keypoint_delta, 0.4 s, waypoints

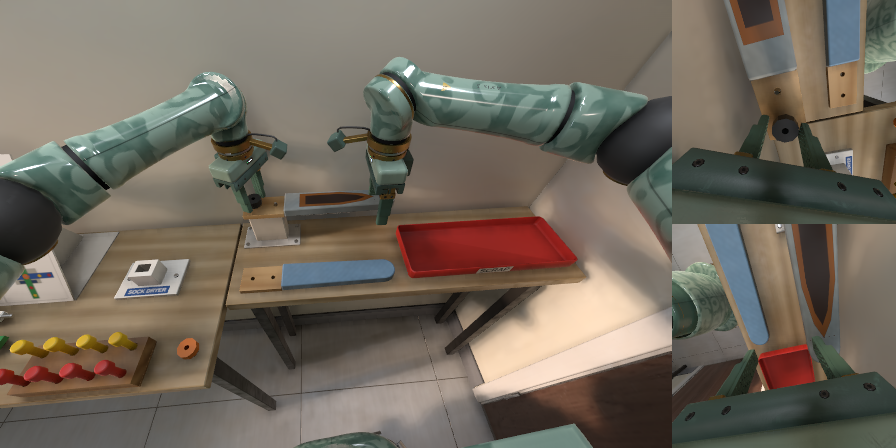R 85 354 368, 0 100 0, -8 0 100, 76. L -183 380 409, 1 100 0, -36 1 -93, 42. Base. Camera 1291, 0 75 66, 100 0 0

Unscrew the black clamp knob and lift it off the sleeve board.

R500500500 L500499500520501516479501485 B500500500
